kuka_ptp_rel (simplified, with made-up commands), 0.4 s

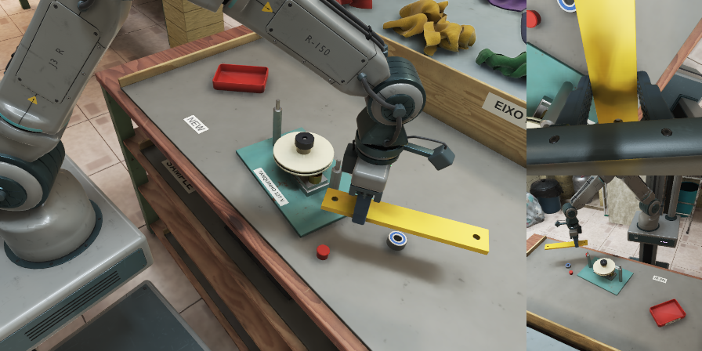R joints 40 32 -6 93 4 54 18, 446 -382 153, 0 0 -100, -91 -40 0, 45. Torso joints 493. Base. Camera 15 -579 661, 50 51 -70, 71 -70 0

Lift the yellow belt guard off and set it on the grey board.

PTP_REL {A1 7.84, A2 7.30, A3 2.67, A4 -4.79, A5 -0.92, A6 -2.44, A7 -13.43}
GRIP(34.6)
